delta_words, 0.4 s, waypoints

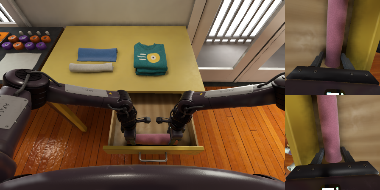R 146 731 216, -11 98 -17, 0 17 99, 58. L -48 731 217, 11 98 -17, 0 -17 -99, 58. Base. Head 0 56. Camera 1420, 0 83 55, 100 0 0

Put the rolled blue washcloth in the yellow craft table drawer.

R up 4 away 2 tipaway 3 open 12 L right 2 up 4 tipaway 4 open 12 B499499500
